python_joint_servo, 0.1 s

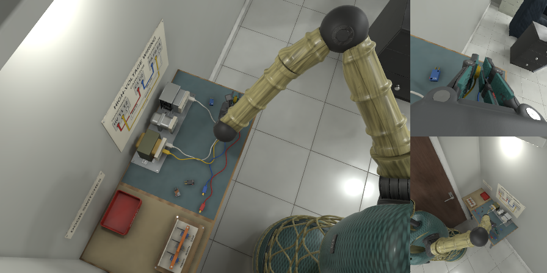R joints 133 26 18 117 82 86 156, 663 -427 72, 6 -84 -54, -100 -8 0, 13. Torso joints 583. Camera 594 211 1229, 10 -36 -93, -94 -35 3
arm.servo_j([2.321, 0.456, 0.320, 2.046, 1.434, 1.493, 2.728])
arm.gripper.move(0.013)
torso.move(0.583)

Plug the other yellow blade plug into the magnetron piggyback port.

arm.servo_j([2.423, 0.476, 0.337, 2.110, 1.370, 1.446, 2.614])
arm.gripper.move(0.006)
